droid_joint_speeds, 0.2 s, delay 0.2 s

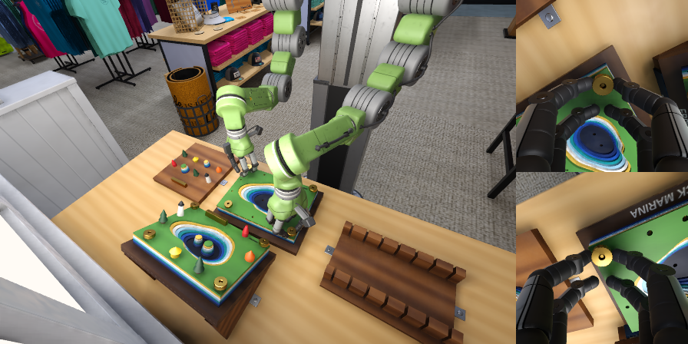R joints -6 -15 49 81 116 153 50, 454 -160 66, 0 0 -100, 32 95 0, 20, tips 18 -18 147, 18 18 147, -18 12 145, -18 -12 145. L joints -14 14 45 44 134 129 -61, 577 75 65, 0 0 -100, 88 -48 0, 20, tips 19 19 147, 18 -17 147, -18 -10 144, -18 11 144. Torso joints 757. Base. Camera 873 235 622, -55 -44 -71, -54 83 -10

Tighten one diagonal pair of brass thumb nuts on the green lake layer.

[0.05, 0.09, -0.34, 0.37, -0.37, 0.40, 1.53, 0.96, 0.000, -0.007, 0.001, 0.000, 0.005, 0.002, 0.000, 0.009, 0.004, 0.000, -0.007, 0.004, 0.06, -0.18, 0.33, -0.21, 0.06, -0.10, -1.94, 0.97, 0.000, -0.010, -0.002, 0.000, 0.018, -0.005, 0.000, 0.017, -0.009, 0.000, -0.015, -0.009, 0.000, 0.000, 0.000, 0.00]
